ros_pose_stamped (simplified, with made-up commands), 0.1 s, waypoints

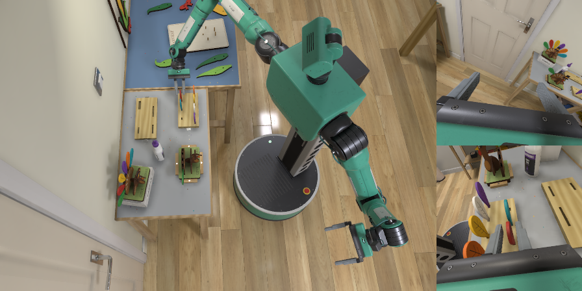R 402 -495 103, 40 72 -57, 87 -49 -1, 24. L 319 519 404, 82 -35 -45, -29 -94 19, 110. Base. Camera 776 442 1734, -22 -33 -92, -85 53 1
right_pose: {position: {x: 0.4021, y: -0.4950, z: 0.1028}, orientation: {x: -0.765, y: -0.448, z: -0.397, w: 0.237}}
right_gripper: {position: 0.0244}
left_pose: {position: {x: 0.3188, y: 0.5195, z: 0.4036}, orientation: {x: 0.849, y: -0.077, z: 0.498, w: 0.159}}
left_gripper: {position: 0.1100}
base: {forward: 0.0000, left: 0.0000, turn_left: 0.000}

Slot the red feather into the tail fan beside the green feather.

right_pose: {position: {x: 0.4028, y: -0.4958, z: 0.1033}, orientation: {x: -0.767, y: -0.445, z: -0.398, w: 0.235}}
right_gripper: {position: 0.0004}
left_pose: {position: {x: 0.3187, y: 0.5197, z: 0.4035}, orientation: {x: 0.849, y: -0.077, z: 0.498, w: 0.159}}
base: {forward: -0.0001, left: -0.0001, turn_left: -0.001}
